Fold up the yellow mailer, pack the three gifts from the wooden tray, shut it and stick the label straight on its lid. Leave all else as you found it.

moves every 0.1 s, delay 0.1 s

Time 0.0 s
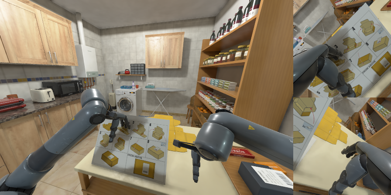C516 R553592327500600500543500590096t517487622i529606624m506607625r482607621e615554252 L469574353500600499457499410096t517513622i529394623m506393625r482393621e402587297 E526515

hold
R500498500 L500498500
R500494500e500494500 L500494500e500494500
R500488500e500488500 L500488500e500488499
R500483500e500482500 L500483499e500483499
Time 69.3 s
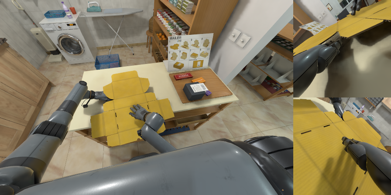C555 R490656314496600505443493582028t558603574i533643596m506652601r478641601e572617231 L426669358524596510410526465028t558397574i533358596m506347601r478356597e413592271 E488555

R490510500r500503496e498502507
R496512500500501501500m500499502e505500508
R500513500r499505494e508500508
R501512500m500499502r500504494e507500508
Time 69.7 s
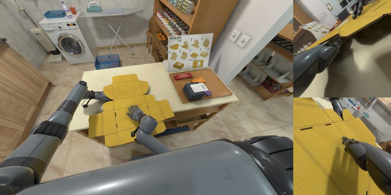C555 R486661314495600506449492586029t558603574i533643596m506654600r478641601e569618233 L426669358524596510410526465028t558397574i533358596m506347601r478356597e413592271 E488555

R500512500499500499500r500503495e503501505
R500513500r500503495e500501503
R500513500r500502495
R501513499i500499501r500502495 Li500501501
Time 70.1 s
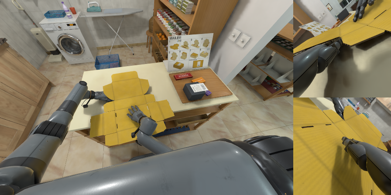C555 R486664315495600508449490586030t558603574i533643596m506655599r478644598e571618235 L426669358524596510410526465028t558397574i533358596m506347601r478356597e413592272 E488555

Rr500500498
Rm500494507r500500499 Li500501502
Ri500498503m500493508r500500501
Rm500493509r500499502 Li500499499
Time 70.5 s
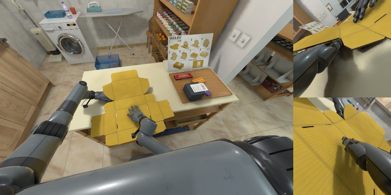C555 R486666315494599509449490586031t558603574i534644595m506657597r478646594e571618234 L426669358524596510410526465028t558397574i533359598m506347601r478356597e413592272 E488555

R501506499i500497503m500493509r500499503
R501506500497500498500r500499502
R500506501496501498500m500493508r500499502
R500506502496502498500r500498502
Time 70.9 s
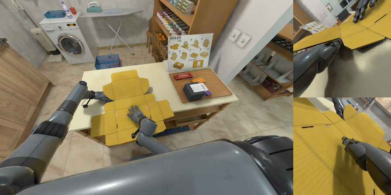C555 R486666315494599510450489586030t558603574i533643596m506656598r478645595e571618234 L426669358524596510410526465028t558397574i533358597m506347601r478356597e413592272 E488555

R500506502496503498500i500498502m500493508r500498503
R500506503i500498502m500492508e497502508
R501505503495502498500i500498502m500492509e500502511
R502503502495502498500i500499501m500491509r500497503e499502509
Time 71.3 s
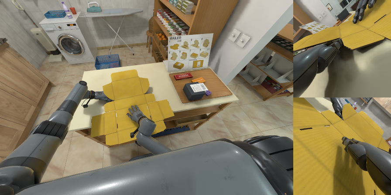C555 R485665316494599510452488587028t558603574i533642597m506654600r478645597e570618235 L426669358524596510410526465028t558397574i533358596m506347601r478356597e413592272 E488555

R502500501r501496504
R502496501r500497503
R502494499i500501499m500492508r500500499
R502494496497499499500i500502499m500494506r500502497
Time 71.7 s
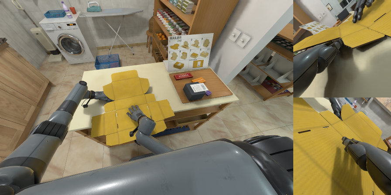C555 R485663316495600508453490588026t558603574i533641598m506651603r478641600e570618236 L426669358524596510410526465028t558397574i533358596m506347601r478356597e413592271 E488555

R502497493498498499500r500503497
R501501493498497499500m500496504
R500505494498497499500m500497503
R500509496
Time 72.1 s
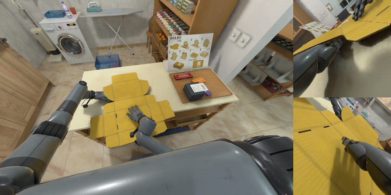C555 R485662314495600507451491586027t558603574i533643597m506650604r478644597e571618236 L426669358524596510410526465028t558397574i533358596m506347601r478356597e413592271 E488555

R500512498m500498503
R500513498
R500512498
R500510499m500495506
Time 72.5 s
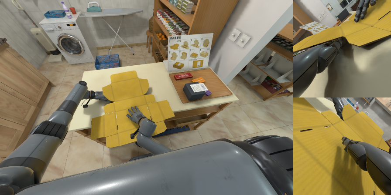C555 R485665313495599509450490586029t558603574i533643597m506654600r478645597e571618235 L426669358524596510410527465028t558397574i533358596m506347601r478356597e413592272 E488555

Ri500497503m500493507
hold
Ri500498501m500493508r500499500
Ri500501498m500493508
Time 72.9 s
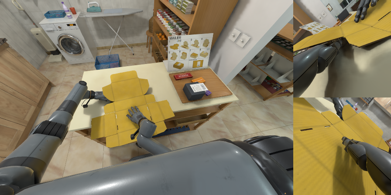C555 R485665313494599510451488586029t558603574i533642597m506654599r478645597e572618234 L426669358525596510410527465028t558397574i533358596m506347601r478356597e413592272 E488555

R500507501495500498500m500492508
R500507503495501498500i500500499m500492509r500499501
R499507504496501497500i500500501m500492509
R500507505495502497500m500492509r500501500
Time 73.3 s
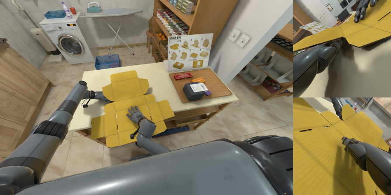C555 R484666314493599510452488587029t558603574i533643596m506654600r478644596e571618235 L426669358525596510410527465028t558397574i533358596m506347601r478356597e413592272 E488555

R500507505495502498500e497502511
R500507505495502498500m500491510r500499501e500502515
R501507505495503498500i500500499m500490510r500499501e499502515
R501507505i500499500m500490510e498502514 Li500500501
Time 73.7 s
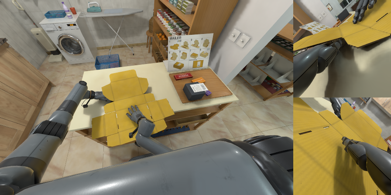C555 R483666316494599510454488588029t558603574i533643596m506654600r478644597e570618237 L426669358525596510410527465028t558397574i533358596m506347601r478356597e413592272 E488555

R501507505495502497500m500490510e496502511
R501507505495503497500m500490510e493502508 Li500500501
Rm500490510 Li500499499
Li500500499
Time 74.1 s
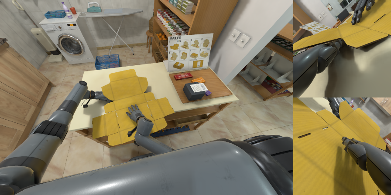C555 R483665318494599511457488589028t558603574i533642596m506653601r478644597e570619240 L426669358525596510410527465028t558397574i533357597m506347601r478356597e413592272 E488555

Rm500490510 Li500500499
Rm500490511
hold
R503508501494501498500 L501500503
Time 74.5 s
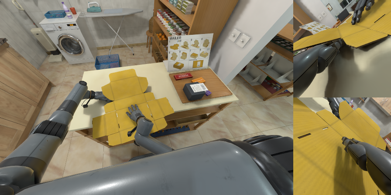C555 R483665318494599511457487589028t558603574i533642596m506653601r478644597e570619240 L426669358525596510410526465028t558397574i533358597m506347601r478356597e413592272 E488555

Rm500490510 L501500504501499500500
Rm500491510 L501500505501498500500
L501500505i500500501
Rm500489511 L502500505500498501500
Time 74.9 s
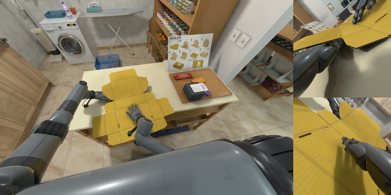C555 R483666318494599511457488590029t558603574i533642596m506654600r478645597e570619240 L426669359525596511411527464028t558397574i533357596m506347601r478356597e413592272 E488555

Rm500487513 L502500505500498501500i500500501
Rm500487512 L501500504500498500500i500499499
R502507500m500488511 L501500504500498500500i500498498
Rm500489511 L502500505500498501500
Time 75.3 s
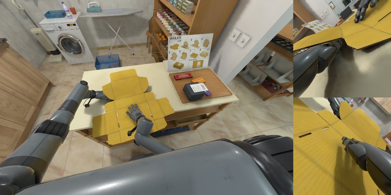C555 R483665318495599511457488590029t558603574i533642596m506654600r478645597e570619240 L427669361524596512412527461029t558397574i533357597m506347601r478356597e414592273 E488555

R502505499m500488511 L502500505500498501500
R502500499m500488512
R502495499
R502490499 L500499500
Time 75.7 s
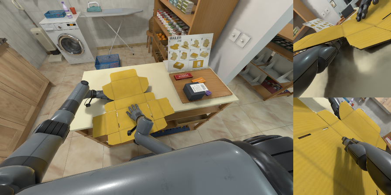C555 R483664318495599509457490590027t558603574i533642596m506651603r478645597e570619240 L427670362524596512413527459029t558397574i533357596m506347601r478356597e414592273 E488555

R502486499
R501484498
R501485498m500496504
R501488496499498500500
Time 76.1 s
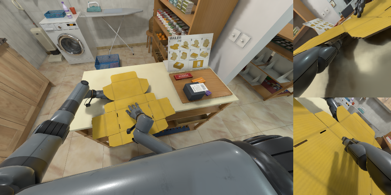C555 R484658317496600507457492590023t558603574i533642596m506643611r478645597e569619240 L427669362523596512413526459029t558397574i533357596m506347601r478356597e414592272 E488555

R501491494499497500500m500506495
R502496491500496499500m500508492
R502502488500495499500m500508492
R502507490500496500500m500505494
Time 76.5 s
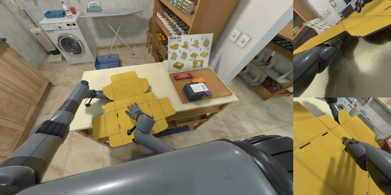C555 R484655314496600506453493588026t558603574i533642596m506649606r478645597e571618239 L427669362523596512413526459029t558397574i533357596m506347601r478356597e414592272 E488555

R501510493500497500500
R501512497
R500513499
R500512500
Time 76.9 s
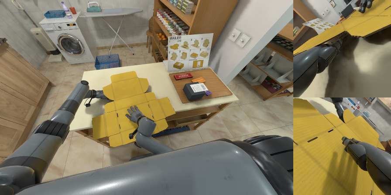C555 R485660311496600506450493586028t558603574i533642596m506652601r478645597e574618238 L427669362523596512413526459029t558397574i533357596m506347601r478356597e414592272 E488555

R500511500m500499501
R500511500m500499502
R500511500
R500511500
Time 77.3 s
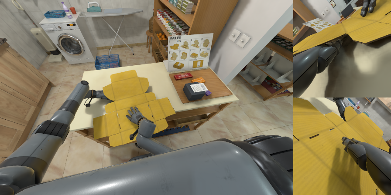C555 R485664311496600507450492586029t558603574i533642596m506655599r478645597e573618237 L427669362523596512413526459029t558397574i533357596m506347601r478356597e414592272 E488555

R500511500
Ri500499501r500499501
R501507499
Ri500499502m500496505r500498502
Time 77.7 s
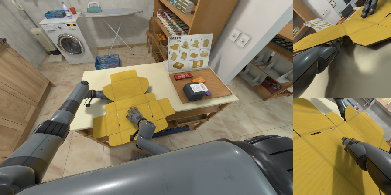C555 R484666312495599509450489586030t558603574i533643595m506656597r478645596e573618237 L427669362523596512413526459029t558397574i533357596m506347601r478356597e414592273 E488555

Rm500495506
Rm500494507r500497503 L501500498e494501497
L505498488499502503500
Rm500493508r500497503 L511496477498504505500
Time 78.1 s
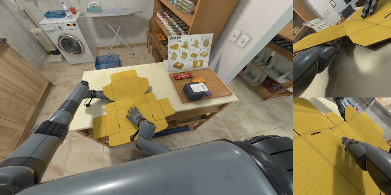C555 R484666312494599510450489586030t558603574i533643596m506656598r478645596e574617236 L427669361523597512412526459029t558397574i533357596m506347601r478356597e413592272 E488555

Rm500492509r500497504 L516493474497504506500
Rm500491510 L517489478498503506500
Rm500491510 L519484485498502506500t499499500
Rm500491510 L518478491498502506500
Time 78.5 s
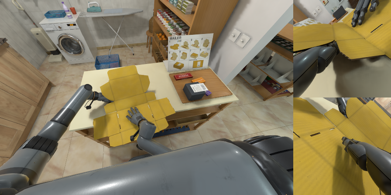C555 R485666312494599510450488586029t558603574i533643596m506655599r478644597e574617237 L434666351515599507409516463028t556396574i533357596m506347601r478356597e406597259 E488555

Rm500491510 L515474492498501505500t502500500
R501507500495500498500m500490510 L512473489498500505500
Ri500499501m500490510 L510474484498500506500t502501500i500501500
Rm500490510 L508477480497500506500t501500500
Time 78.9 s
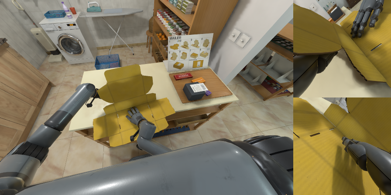C555 R484666312494599510450488586029t558603574i533642597m506654600r478644598e574617236 L440655346506600504407507463027t555396574i533357596m506347601r478356597e400595253 E488555

Rm500490511 L508481476497500506500t505502500i500498498
L508486474497501506500t506502499i500498497
Rr500499501 L508491474498501506500t507502499i500498498
Rm500489511 L507495477498500505500t504501499
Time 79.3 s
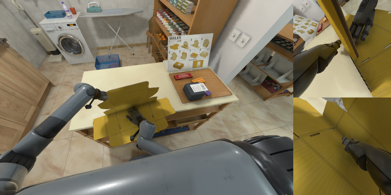C555 R484666312494599510450488586029t558603574i533642597m506654600r478644598e574617237 L443647335496600500407497463027t556396574i533358598m506347601r478356597e395593246 E488555

L506499481498501503500t505502500
L505503485t505502500i500499498
Ri500500499m500489511 L503503492
Rm500489511 Lt506502500
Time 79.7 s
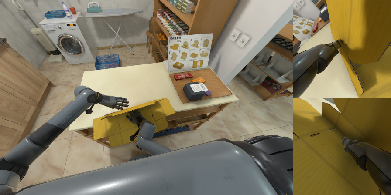C555 R484666312494599510450488586028t558603574i533642597m506653601r478644598e574617237 L445647327493600498407492463027t557396574i533358598m506347601r478356597e393592241 E488555

Li500500499
Ri500501500r500500501 Lt505502500i500500499
Rr501500500 L496501504t506503500i500500499
L482503518502500497500t504502500i500500499
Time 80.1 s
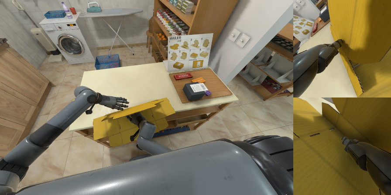C555 R484666312494599510450488586029t558603574i533643596m506653601r478644598e574617237 L445646327493600498407492463026t559397574i533361601m506347601r478356597e392592241 E488555

Rr500500499 L467507530503500494500i501496495
L460513529503501493500t502501500
Rm500488512 L457518523503501492500t503501500
L454521514503500493500t499500500
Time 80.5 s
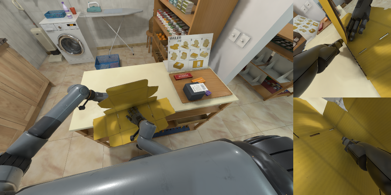C555 R484666312494599510450488586029t558603574i533643597m506654600r478644597e574617237 L432651338502600501407502464028t562398574i533361601m506347601r478356597e393592244 E488555

L453520507503500495500t501500500
L452518499502500496500t499500500
Rm500487513 L453515493501499497500t501500500
R501507499 L459511484501497498500t497499500
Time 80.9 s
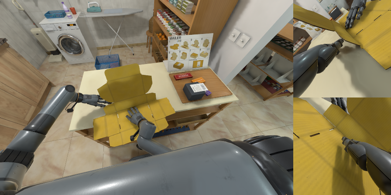C555 R484666312494599510450488586029t558603574i533643597m506654600r478644597e574617237 L411659339510599505408511464028t561398574i533360600m506347601r478356597e394592247 E488555

R501505499 L467507474501493499500
R501501499 L480504463500489499500t497499500e485496453
R502495499 L491501454500485499500
R502489499 L497499449500483499500
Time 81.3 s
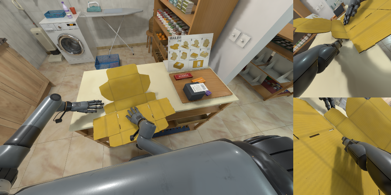C555 R484664312494599509450489586028t558603574i533643597m506652603r478644597e574617236 L399661325512599507413514452027t559397574i533360600m506347601r478356597e390590235 E488555

R501486498m500490509 L500498453501485499500
R501490499m500495505 L501499472501491500500
Rm500502498 L501500492500497500500
Rm500507494 L500501501
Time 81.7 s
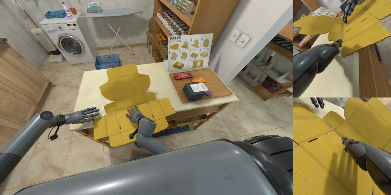C555 R485660312496600507450492586023t558603574i533643597m506642613r478644597e573618238 L399660310510599511424515437027t558397574i533360600m506347601r478356597e388586212 E488555

Rm500507493
Rm500507492
Rm500505494
R500499498
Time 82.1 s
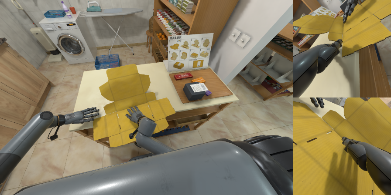C555 R485660311496600506450493586027t558603574i533643597m506650604r478644597e574618237 L399661309511599510424515437027t558397574i533360600m506347601r478356597e388586211 E488555

L501500499
hold
hold
R500500500500498500500
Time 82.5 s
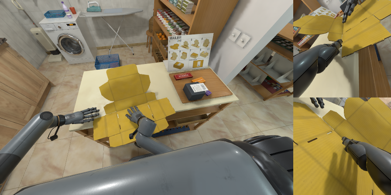C555 R485660311496600506450493586028t558603574i533643597m506652602r478644597e573618237 L399661309511599510424515437027t558397574i533360600m506347601r478356597e388586210 E488555

R499497503500492500500e510499514
R499493506500486499500
R499492508500483499500 L500500501
R499492508500482499500
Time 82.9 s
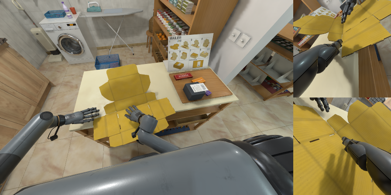C555 R484658313496600505437493578028t558603574i533643597m506653602r478644597e577617243 L399661309511599510424515437027t558397574i533360600m506347601r478356597e388586210 E488555

R499491507500482499500
R499492506499483499500
R499492507499483499500
R499492507500483499500
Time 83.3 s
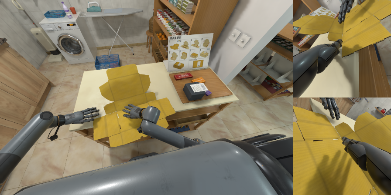C555 R484655316497600504419495558028t558603574i533643597m506653602r478644597e583615256 L399661309511599510424515437027t558397574i533360600m506347601r478356597e388586211 E488555

R498492507500483500500
R498492507499483500500
R499492507499483499500
R499492507500482499500
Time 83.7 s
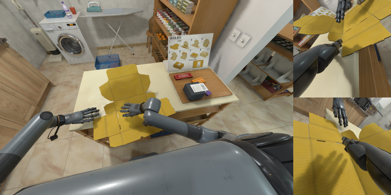C555 R483651318497600503406496534028t558603574i533643597m506653602r478644597e587610270 L399661309511599510424515437027t558397574i533360600m506347601r478356597e388586210 E488555

R498492507500482499500
R498492508499483499500
R499492508499483499500
R498492507499483499500
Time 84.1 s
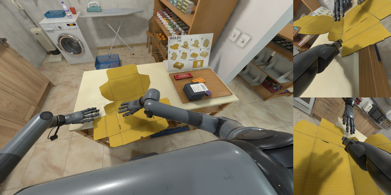C555 R482648322498600502400498507028t558603574i533643597m506653602r478644597e589603283 L399661309511599510424515437027t558397574i533360600m506347601r478356597e388586210 E488555

R498492507499483499500
R498492506500484499500
R500495504500491500500
hold
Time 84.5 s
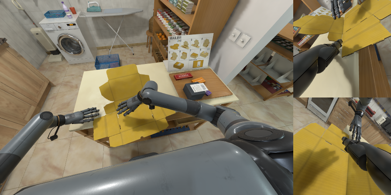C555 R482644324499600501402500483028t558603574i533643597m506653602r478644597e587597294 L399661309511599510424515437027t558397574i533360600m506347601r478356597e388586210 E488555

R500500500500500500500
hold
hold
Rt510493504i499495505m500498502r500500501
Rt522468520i498485514m500488511r501495506
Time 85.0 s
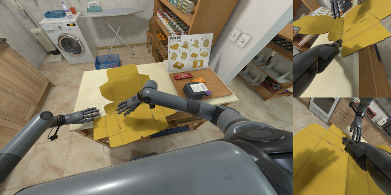C555 R482644325499600501402499482028t558603574i533643597m506653602r478644597e586597295 L399661309511599510424515437027t558397574i533360600m506347601r478356597e388586210 E488555

Rt514438538i497477519m500477517r501487512
Rt480416545i497470520m500464518r503473519
Rt440416530m500467512r502476515
Ri499487507r502484509
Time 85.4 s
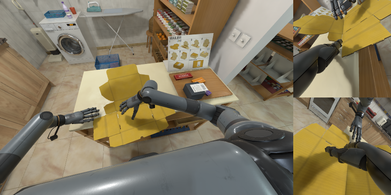C555 R482644325499600501402499482062t574545611i531619617m506628619r480630610e586597294 L399661309511599510424515437027t558397574i533360600m506347601r478356597e388586210 E488555

Rt467470498r501487505
Rt488488497
hold
R501502499t498503501i499493502m500497500r500496501
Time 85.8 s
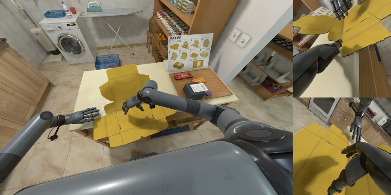C555 R482644325499600501402499482096t519489623i529606623m506607624r482608620e586597294 L399661309511599510424515437027t558397574i533360600m506347601r478356597e388586210 E488555

R500513499499500500500t499508501i499491501m500495500r501494500
R499523499m500495500
R499522498t500505501m500495500r500495500
R500516499m500495500r500496500
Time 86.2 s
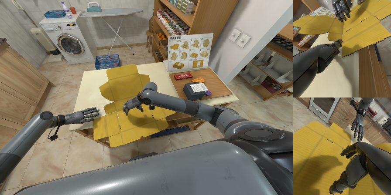C555 R482650324499600500402499482089t517495623i528597625m506603624r482602621e585598293 L399661309511599510424515437027t558397574i533360600m506347601r478356597e388586210 E488555

R500512500m500496500
R500511500r500498500
R500510500
R500510500
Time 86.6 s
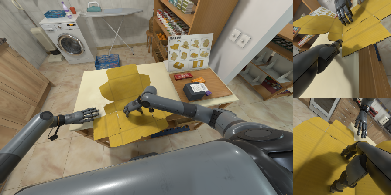C555 R481656324499600500402499482085t517496624i528597624m506598624r483598621e584600292 L399661309511599510424515437027t558397574i533360600m506347601r478356597e388586210 E488555

R501511500
R502510500499500499500t500503500m500501501
R503510501t500504500
Rt500505500
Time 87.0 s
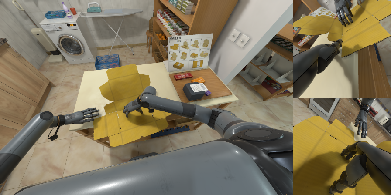C555 R481656325499600501402499482087t517493623i528597624m506596624r483598621e584600293 L399661310511599510424515437027t558397574i533360600m506347601r478356597e388586211 E488555

Rm500502502 L499500502
R501510501499502499500t499506501 L498500507500502500500i500500499
R500510502499503499500 L496501513500504500500
R498510504499504499500t500506501 L496501516499504500500
